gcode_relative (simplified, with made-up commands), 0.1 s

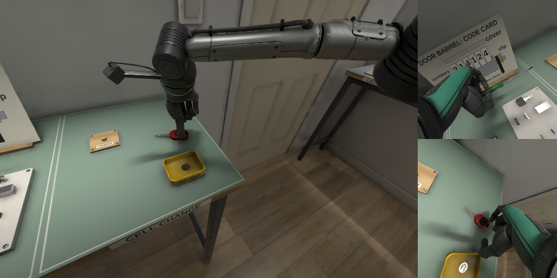R 551 -46 904, -20 -8 -98, 98 -8 -19, 29, tips 16 17 107, 16 77 107, 6 43 74, -10 40 66, -21 39 59. L 500 441 972, 4 -29 -96, -98 -18 1, 2, tips 18 -33 107, 19 -57 108, 7 -44 68, -10 -41 61, -20 -38 55. Base. Head -14 27. Camera 201 -22 1189, 71 -21 -67, -23 -97 6

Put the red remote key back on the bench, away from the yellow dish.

T1 G91 G1 X6.7 Y-1.9 Z-2.2 A-2.9 B-1.9 C0.8 S29.2
T2 G91 G1 X0.0 Y0.0 Z0.0 A0.0 B0.0 C0.0 S0.0
